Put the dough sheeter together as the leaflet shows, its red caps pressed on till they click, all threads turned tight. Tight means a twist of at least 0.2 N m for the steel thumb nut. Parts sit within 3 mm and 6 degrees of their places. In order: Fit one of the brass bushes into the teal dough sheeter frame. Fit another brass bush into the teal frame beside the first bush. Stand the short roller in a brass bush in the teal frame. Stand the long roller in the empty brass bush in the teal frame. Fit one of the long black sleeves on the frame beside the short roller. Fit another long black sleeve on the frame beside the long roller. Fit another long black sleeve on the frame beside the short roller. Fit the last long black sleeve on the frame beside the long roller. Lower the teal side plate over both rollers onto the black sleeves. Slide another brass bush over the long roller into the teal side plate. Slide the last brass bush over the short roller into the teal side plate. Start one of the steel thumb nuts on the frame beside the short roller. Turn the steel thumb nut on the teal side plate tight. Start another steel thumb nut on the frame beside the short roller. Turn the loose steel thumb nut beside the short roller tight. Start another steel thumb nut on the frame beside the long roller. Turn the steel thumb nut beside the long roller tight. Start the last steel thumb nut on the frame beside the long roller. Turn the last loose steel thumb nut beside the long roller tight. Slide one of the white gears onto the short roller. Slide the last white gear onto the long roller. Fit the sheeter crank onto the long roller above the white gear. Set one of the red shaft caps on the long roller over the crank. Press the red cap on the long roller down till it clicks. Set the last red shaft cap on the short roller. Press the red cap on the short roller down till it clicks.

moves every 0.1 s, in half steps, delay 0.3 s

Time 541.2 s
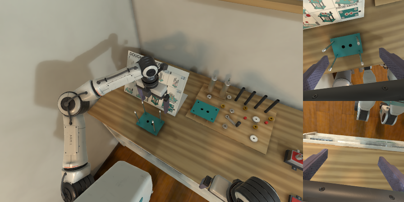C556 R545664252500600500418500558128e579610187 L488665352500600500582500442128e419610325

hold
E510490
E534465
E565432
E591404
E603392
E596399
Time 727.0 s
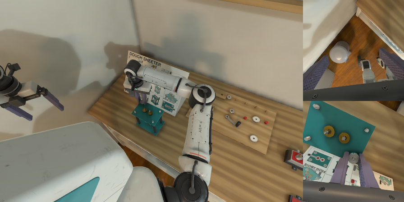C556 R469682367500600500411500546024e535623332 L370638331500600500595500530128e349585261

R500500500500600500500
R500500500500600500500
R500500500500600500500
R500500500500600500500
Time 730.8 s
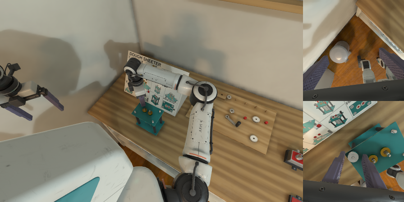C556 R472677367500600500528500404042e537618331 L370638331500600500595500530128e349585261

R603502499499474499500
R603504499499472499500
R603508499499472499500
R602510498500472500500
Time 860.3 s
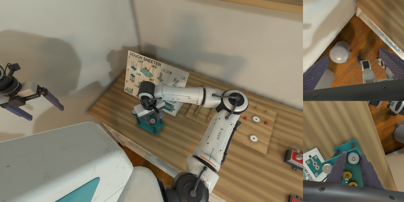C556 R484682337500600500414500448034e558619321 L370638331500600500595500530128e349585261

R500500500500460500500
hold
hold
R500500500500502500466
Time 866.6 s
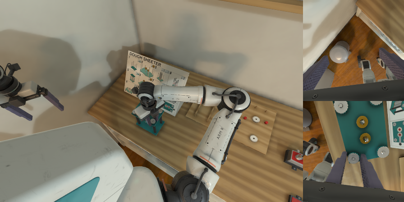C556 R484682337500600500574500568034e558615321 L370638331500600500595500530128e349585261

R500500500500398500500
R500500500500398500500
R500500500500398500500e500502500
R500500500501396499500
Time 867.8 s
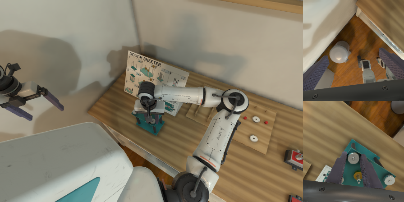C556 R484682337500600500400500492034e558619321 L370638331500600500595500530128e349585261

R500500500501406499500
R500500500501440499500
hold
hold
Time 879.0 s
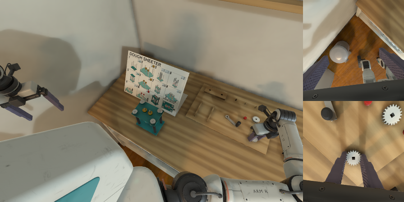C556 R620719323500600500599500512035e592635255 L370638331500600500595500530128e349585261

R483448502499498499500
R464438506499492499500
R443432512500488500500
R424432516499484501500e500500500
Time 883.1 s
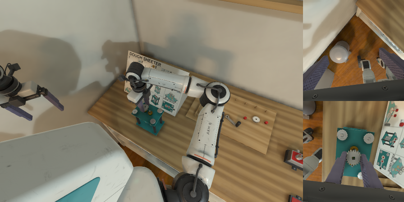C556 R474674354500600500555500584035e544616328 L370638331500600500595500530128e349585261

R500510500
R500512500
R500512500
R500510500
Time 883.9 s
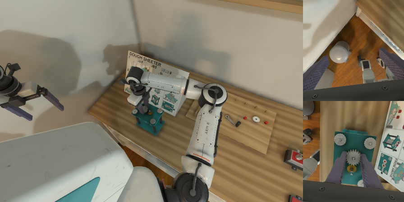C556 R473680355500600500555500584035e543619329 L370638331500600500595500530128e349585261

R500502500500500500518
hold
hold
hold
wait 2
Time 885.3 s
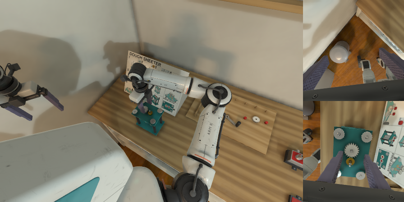C556 R480672354500600501558500582053e549617326 L370638331500600500595500530128e349585261

R602494498501530501500
R602498498501530501500
R602502498501530501500
R600504499500530500500
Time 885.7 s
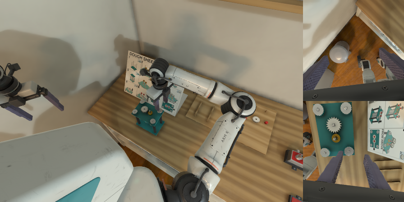C556 R502669354498600502573500568053e566619315 L370638331500600500595500530128e349585261

R600506499500530500500
R600508499503530500500
R602510498503530500500
R602512498501530499500
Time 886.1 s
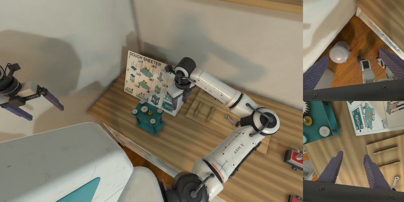C556 R522670354498600503585500552053e576622305 L370638331500600500595500530128e349585261

R600512499501530499500
R600514499503530500500
R600516499503530500500
R600518499503528500500
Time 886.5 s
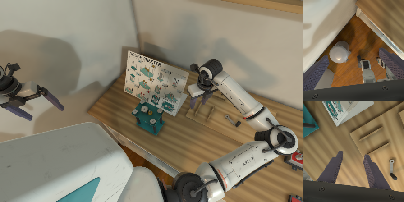C556 R545672353498600505595500530053e585626291 L370638331500600500595500530128e349585261

R600520499501528499500e511512459
R600522499503530497500e508514468 Le501504501
R599522498503530497500e505510470
R599524498504530499500e504506477
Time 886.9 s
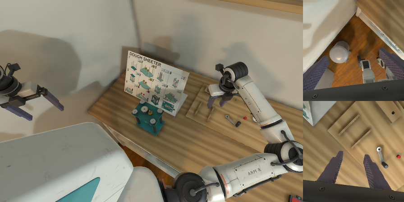C556 R567676353498600508600501508053e589628280 L370638331500600500595500530128e349585261

R599528498503530500500e503506483
R598532499501530499500
R596534498503530497500
R595536499503530497500
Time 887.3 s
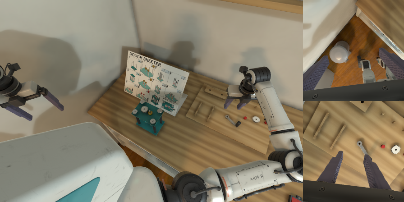C556 R590681353501600510599501485053e591630273 L370638331500600500595500530128e349585261

R593540498503530497500
R591546500503530497500
R585554500503528497500
R576564500503524497500
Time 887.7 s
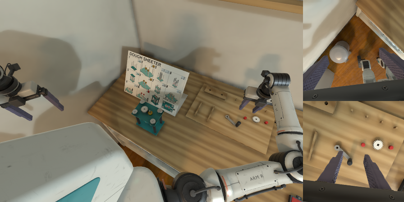C556 R614691352504599510591501459053e591630273 L370638331500600500595500530128e349585261

R562566499503520497500
R540562501503512497500
R521552502500506497500
R510536502
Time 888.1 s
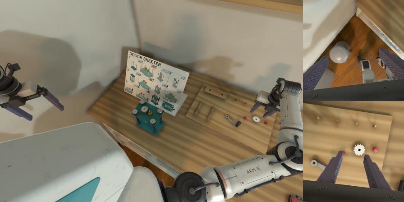C556 R631704352507599511582501442053e589629279 L370638331500600500595500530128e349585261

R501522501
hold
hold
hold
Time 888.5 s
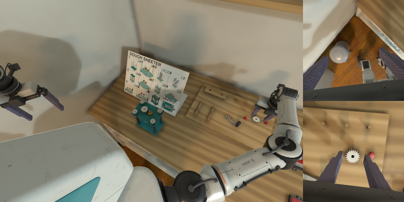C556 R634712352508599511580500440053e588630283 L370638331500600500595500530128e349585261

hold
R499510501
R500520503
R499522501
R500520500
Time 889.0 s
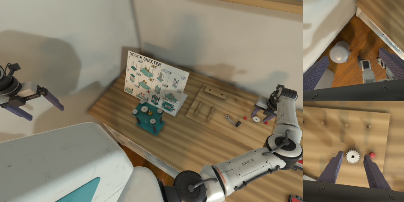C556 R634713352508599511580500440053e588630283 L370638331500600500595500530128e349585261

R501514499
R500508500
R499504501
hold
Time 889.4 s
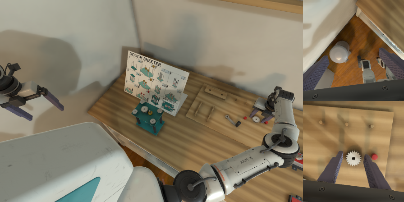C556 R634717352508599511580500440053e588630285 L370638331500600500595500530128e349585261

hold
hold
R500500500501500501460
R500500500501500501460
R501500499500500500460
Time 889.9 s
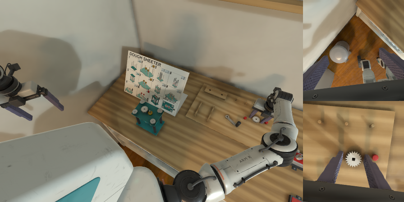C556 R634719352508599511580500440053e587630286 L370638331500600500595500530128e349585261

R501500499500500500461
hold
hold
R500492500
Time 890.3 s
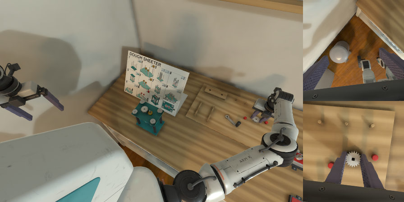C556 R634719352508599511580500440035e587630285 L370638331500600500595500530128e349585261

R499480501
R492464500500498500500
R483448499500494500500
R463436499500488500500
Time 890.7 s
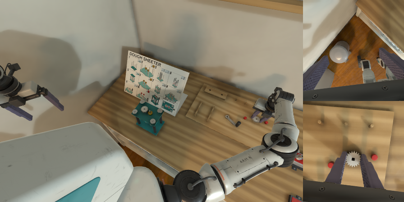C556 R634717352508599511580500440035e587630285 L370638331500600500595500530128e349585261

R438430498500478500500e513506450
R421432497500472500500e510510452 Le501496499
R411438498499468501500e506510462
R402448498499466501500
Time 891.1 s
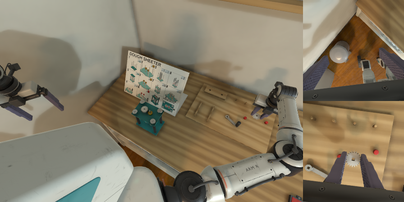C556 R626703352507599513586500449035e591630275 L370638331500600500595500530128e349586261

R401456496499464501500
R398460496499464501500
R395462496497464503500
R394466498497464503500
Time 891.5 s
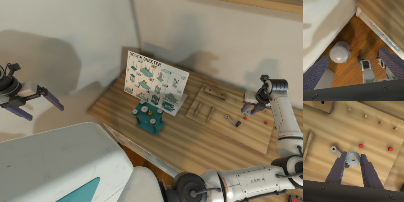C556 R608692352505599514595499469035e592631269 L370638331500600500595500530128e349585261

R391468498500464503500
R391470498500464503500e497502517
R393472496497466503500e495502530
R393474496499466501500
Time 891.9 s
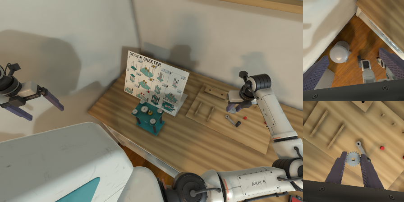C556 R582682351501599515600499499035e592631268 L370638331500600500595500530128e349585261

R393474496499464501500
R393476496499464501500
R393478496499466501500
R393480496499466501500
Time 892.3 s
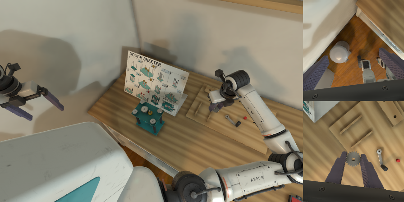C556 R561677350498599514597499523035e591630272 L370638331500600500595500530128e349585261

R393480496500464503500
R393482496500464503500
R393482496500466500500
R393484496500466500500
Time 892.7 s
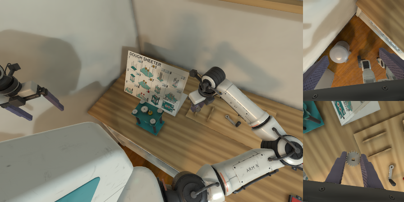C556 R534671349493599512586500551035e587626287 L370638331500600500595500530128e349585261

R393488496500466503500e455470563
R394490495500466503500e450470563
R393490496501468501500e440476567
R401500496499476501500
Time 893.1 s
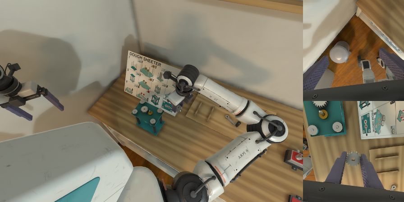C556 R510668348490599509569500572035e578621302 L370638331500600500595500530128e349585261

R421506497500486500500
R445510497501492501500
R472516499
R490516501
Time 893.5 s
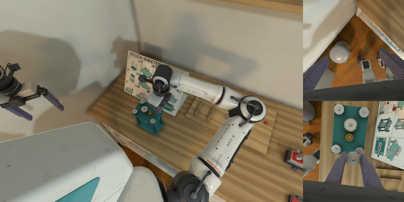C556 R491667347489599507555500583035e568617313 L370638331500600500595500530128e349585261

R497510500
hold
hold
hold
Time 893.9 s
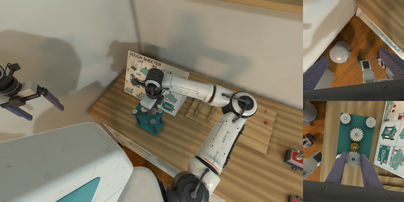C556 R485670347488599507553500585035e563617318 L370638331500600500595500530128e349585261

hold
hold
R501498501
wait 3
R490502507
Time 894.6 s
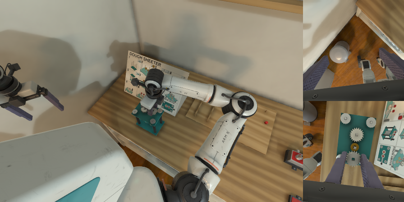C556 R485670347488599508553500584035e563617318 L370638331500600500595500530128e349585261

R483504514
R478510518
R478514515
R487516509
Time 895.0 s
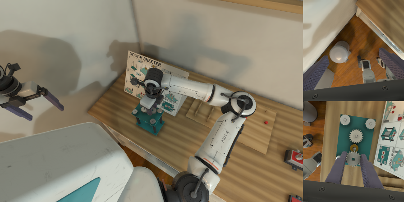C556 R483670348488599507554500584035e561617319 L370638331500600500595500530128e349585261

R497516503501502501500
R500514500
R500512500
R500512500
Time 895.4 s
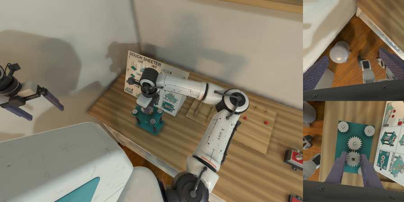C556 R480673351488599507554500584035e558618321 L370638331500600500595500530128e349585261

R500514500
R500516500
R500516500
R500514500
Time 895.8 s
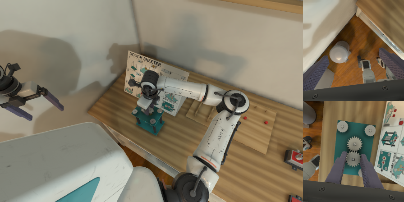C556 R480677351488599508554500584035e559619321 L370638331500600500595500530128e349585261

R500510500
R500506500
hold
hold
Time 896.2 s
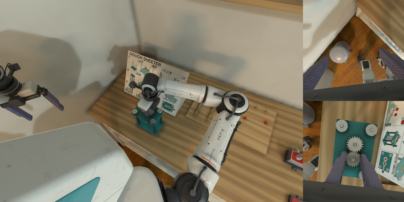C556 R480679351488599508554500584035e559620321 L370638331500600500595500530128e349585261

R500502500499500499510
R500502500499500499507
hold
R500502500
R500494500
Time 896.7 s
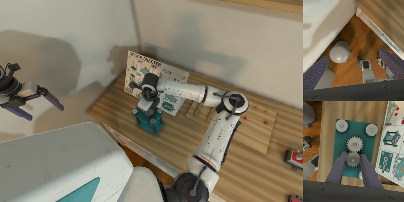C556 R480680351488599507554500584040e559621321 L370638331500600500595500530128e349585261

R501480499
R517472501
R542474502500502500500
R572482501500504500500e548496461
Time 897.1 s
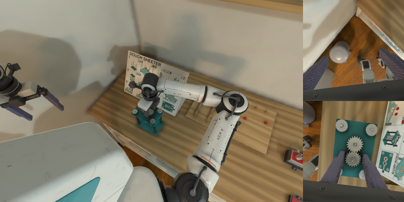C556 R480679351488599507554500584042e559620321 L370638331500600500595500530128e349585261

R595492499499508499500e558502448
R606498500497510497500e559508443
R609504502496512496500
R609508502499512496500
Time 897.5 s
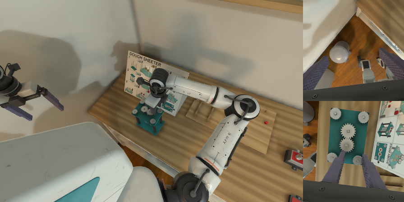C556 R492674351489599508556500583042e565619316 L370638331500600500595500530128e349585261

R608510501499512496500
R608512501496512496500
R608514501496512496500
R608516501499512496500
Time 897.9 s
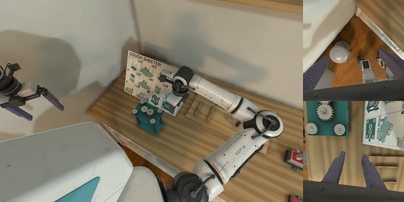C556 R519675351492599507564500577042e581624299 L370638331500600500595500530128e349585261

R608518501499512496500
R606520500496512496500
R605522501496512496500
R606524502497512497500
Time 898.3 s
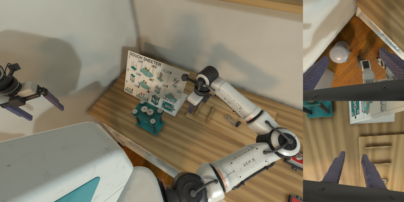C556 R540678351494600506570500571042e586626289 L370638331500600500595500530128e349585261

R605528501499510496500
R605530501499510496500
R602534501497512497500
R599542501496512496500e500506492
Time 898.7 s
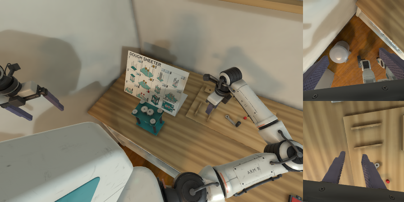C556 R564683351496600503576501564042e589628280 L370638331500600500595500530128e349585261

R595550502497512494500e500508500
R579552503499510496500
R555552501499506499500
R531546501
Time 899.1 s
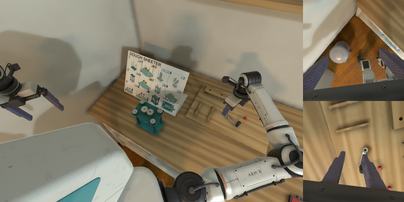C556 R589694351499600500582500557042e590629276 L370638331500600500595500530128e350585261

R514536501
R503522500
R500508500
hold
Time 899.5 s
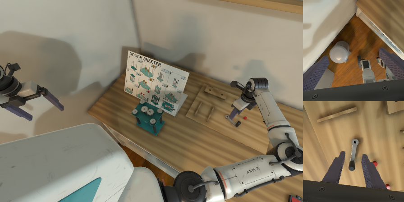C556 R598703352499600500584501554042e590629277 L370638331500600500595500530128e350585261

R500500500
hold
R500510500500500500490
R500528500
R500542500
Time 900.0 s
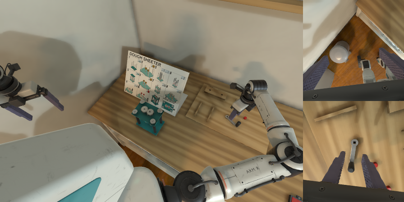C556 R598705352500600500584500554042e590629277 L370638331500600500595500530128e350585261

R500548500
R500544500501498499500
R499534501
R500522500
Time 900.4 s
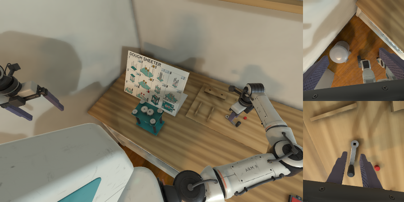C556 R598712352500600500584500554032e590630278 L370638331500600500595500530128e350585261

R500514500
R500508500
hold
hold
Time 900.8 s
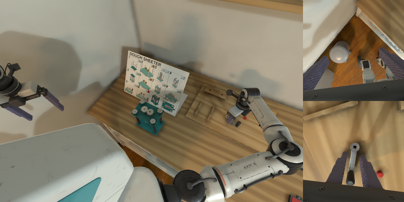C556 R598719351500600500583500555032e589630280 L370638331500600500595500530128e350585261

R500500500500500500468
hold
hold
hold
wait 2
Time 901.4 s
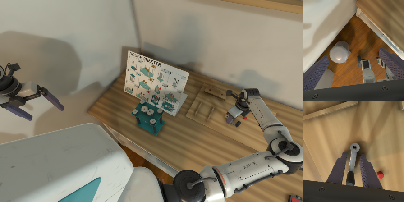C556 R598719352500600500583500555018e589630280 L370638331500600500595500530128e350585261

R500498500
R500486500
R497472500
R493456498
R483442499500498500500
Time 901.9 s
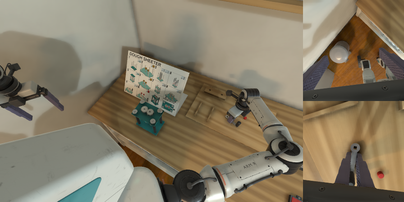C556 R598719352500600500583500555013e589630280 L370638331500600500595500530128e350585261

R463430499500494500500
R446426495499492501500
R432430495499490501500
R425438496497490500500
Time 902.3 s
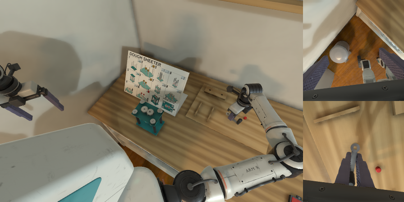C556 R595708351500600501583499556013e590629277 L370638331500600500595500530128e350585261

R419444496497490500500
R414450495499488501500
R412454494501488501500
R410458494500490500500
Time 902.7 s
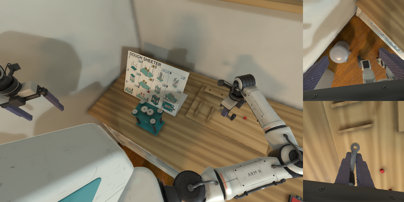C556 R577691350501600500578499563013e590628276 L370638331500600500595500530128e350585261

R410460494499490501500
R408464495499490501500
R407466494499490501500
R407468494499488501500
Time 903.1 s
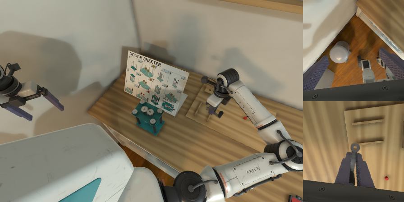C556 R557682349501600501572499569013e589628282 L370638331500600500595500530128e350585261

R405470495499488501500
R405474495500490500500e470486556 Le500500500
R404476494501490501500
R404476494500490503500
